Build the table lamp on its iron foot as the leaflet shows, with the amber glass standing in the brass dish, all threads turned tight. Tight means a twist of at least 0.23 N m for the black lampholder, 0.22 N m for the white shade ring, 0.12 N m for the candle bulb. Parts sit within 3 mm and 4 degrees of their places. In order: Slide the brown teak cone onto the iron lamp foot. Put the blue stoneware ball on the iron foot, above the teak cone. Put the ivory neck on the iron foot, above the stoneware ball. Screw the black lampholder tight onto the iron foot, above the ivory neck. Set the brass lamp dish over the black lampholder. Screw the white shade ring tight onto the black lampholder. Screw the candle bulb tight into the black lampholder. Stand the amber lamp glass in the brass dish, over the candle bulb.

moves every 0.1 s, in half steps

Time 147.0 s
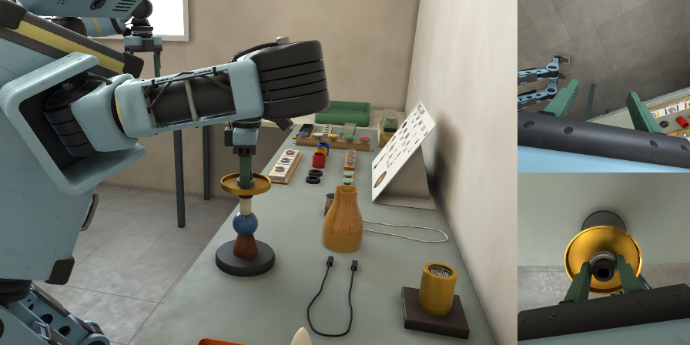C519 R498587470500600500497500400039e513521395 L410548609501600500577500564074e338518596

R502500500500622500500
R502500500500620500500
R502500500500614500500e498490502
R502500500500572500500
R502500500500528500500
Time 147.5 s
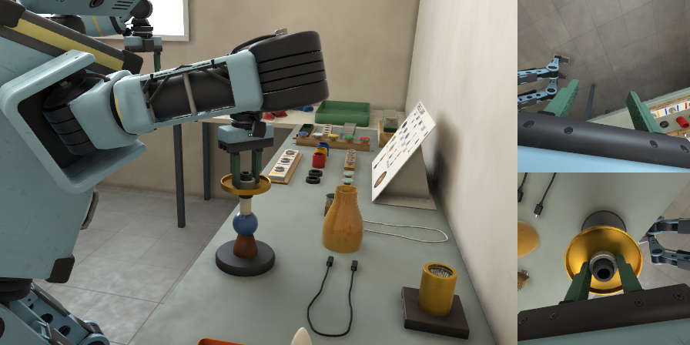C519 R498587470500600500415500448039e513518395 L410548609500600500577500564074e337518596

hold
hold
R500500500500498500510
R500500500500490500509
R500500498500452500500
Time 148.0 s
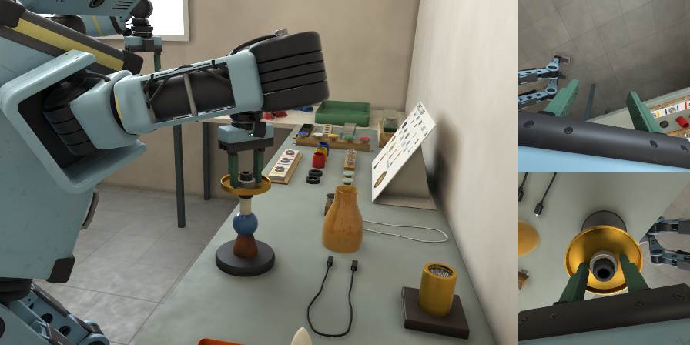C519 R498587470500600500418500443047e513518395 L410548609500600500577500564074e337518596

R500500498500414500500
R500500500500394500500e502508502
R500500500500390500500
R500500500500388500500
R500502500498390500500e501504504
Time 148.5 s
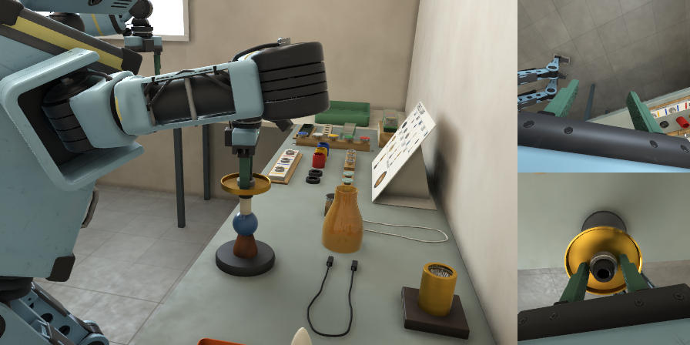C519 R498587470500600500502500400048e513521395 L410548609500600500577500564074e337517596

R500500500500390500500
R500498500500390500500
R500498500500390500500e500502500
R500500500500390500500
R500500500500390500500
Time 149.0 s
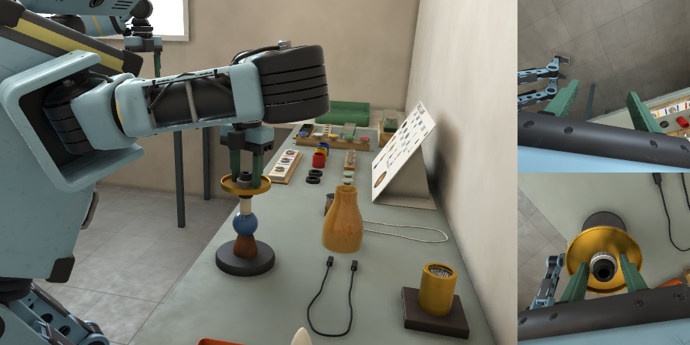C519 R498587470500600500586500450048e514522395 L410548609500600500577500564074e337518596

R500502500500388500500e500502500
R500500500500390500500
R500500500500390500500
R500500500500390500500
R500500500500398498500e502502500
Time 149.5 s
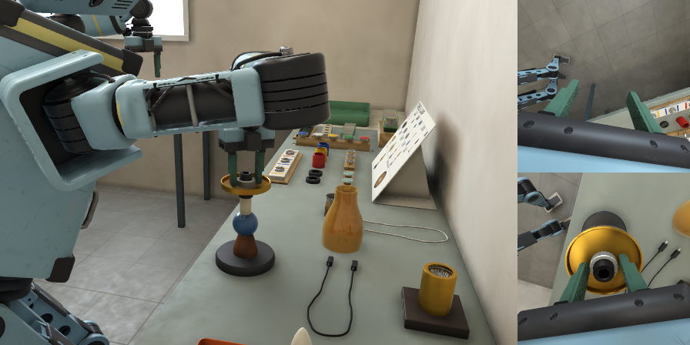C519 R498587470500600500588500547048e514524395 L410548609500600500577500564074e337517596

R500500500500434498500
hold
hold
hold
R500500500500502500460
R500500500500510500460
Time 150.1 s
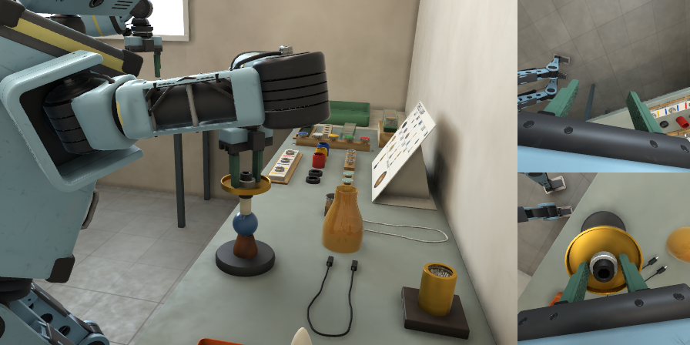C519 R498587470500600500578500563044e514524395 L410548609500600500577500564074e337518596

R500500500500544500460
R500500500500580500490
R500502500500598500490e502494502
R500502500500600500490
R500502500500600500500e500494500
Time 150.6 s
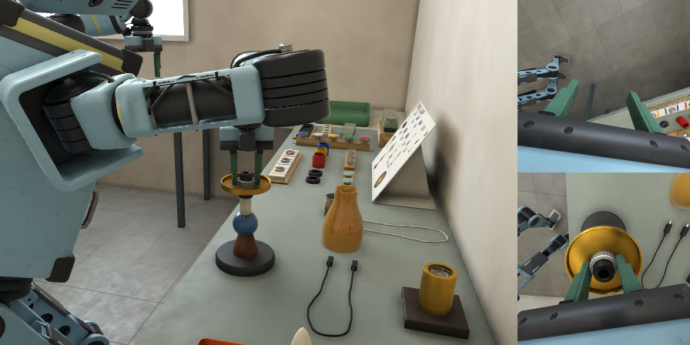C519 R498587470500600500600500500038e514523395 L410548609500600500577500564074e337517596

R500502500500600500500
R500502500500600500500e498492500 Le500502500
R500502500500600500500
R500502500500602500500
R500502500500600500500e500496500
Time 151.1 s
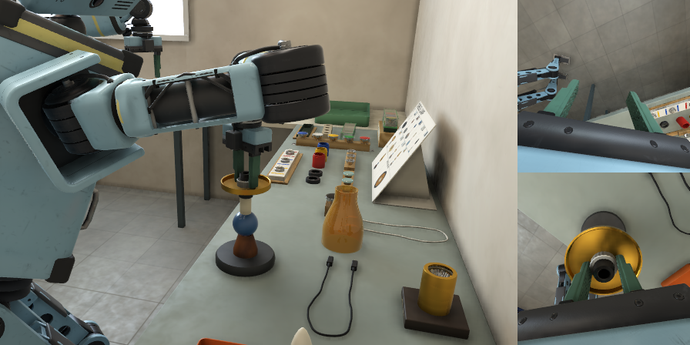C519 R498587470500600500559500419038e514522395 L410548609500600500577500564074e337517596

R500502500500584500500 Le500500500
R500502500500568500500e498490500
R500500500500548500500
R500500500500534500500
R500500500500520500500
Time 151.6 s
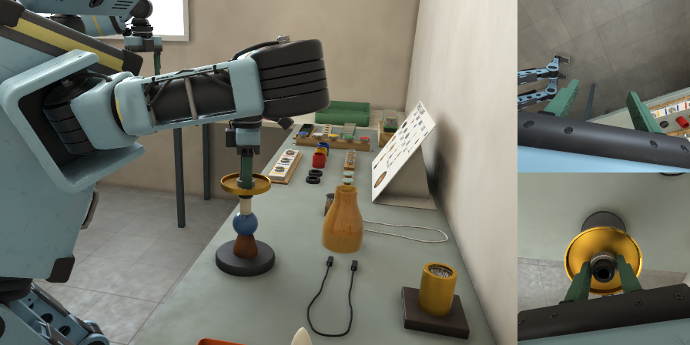C519 R498587470500600500507500400038e513520395 L410548609500600500577500564074e337517596

hold
hold
R500500500500502500518
hold
hold
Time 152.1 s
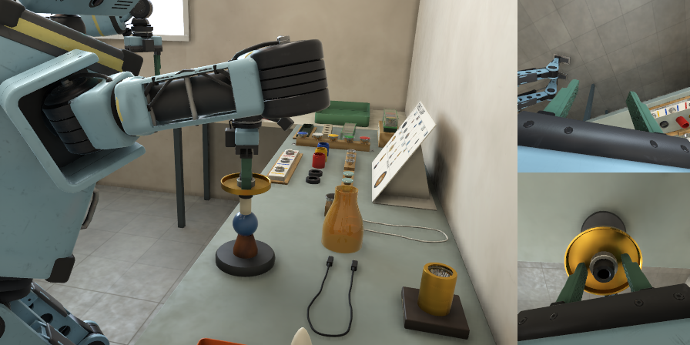C519 R498587470500600500504500400056e513520395 L410548609500600500577500564074e337517596

hold
R500496500
R500468500
R500438500
R500424500
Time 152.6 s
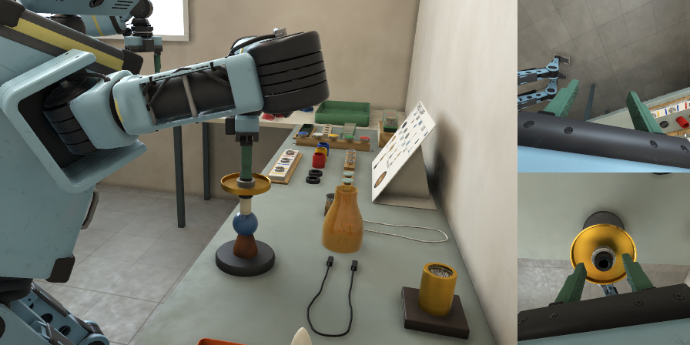C519 R498578470500600500504500400056e513518394 L410548609500600500577500564074e337517596

R500426500
R500436500e490470500
R500452500
R500474500
hold
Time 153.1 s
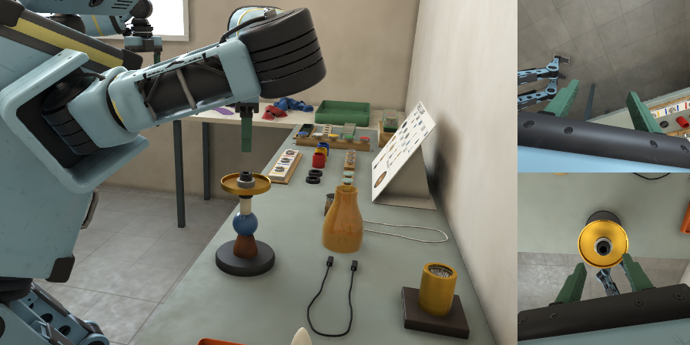C519 R498566470500600500504500400056e510512394 L410548609500600500577500564074e337517596

hold
R500500500
hold
B500500495
B501501485
B501502474
B502503463
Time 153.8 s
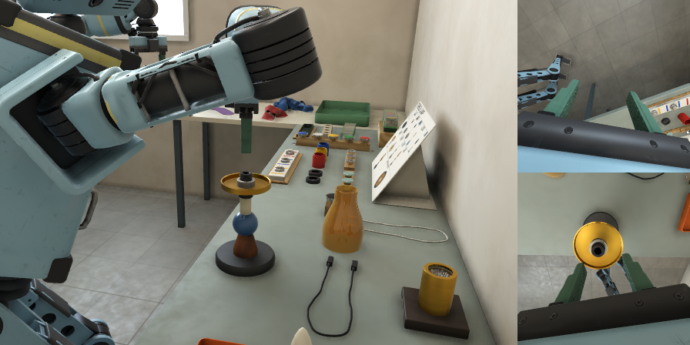C519 R498566466500600500500500400056e508512389 L416548608500600500579500561074e343517598

B502504454
B502505445
B503505438
B504505432
B504505426
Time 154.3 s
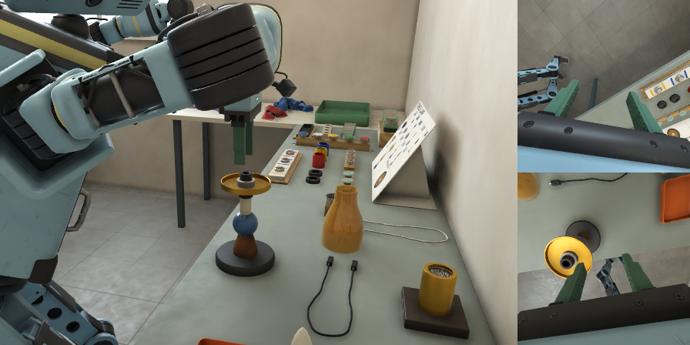C519 R497566445500600500479500402056e490512368 L446548602500600500590500543074e373517607

B503506422
B503506420
B504506419
B504506421
B504506423
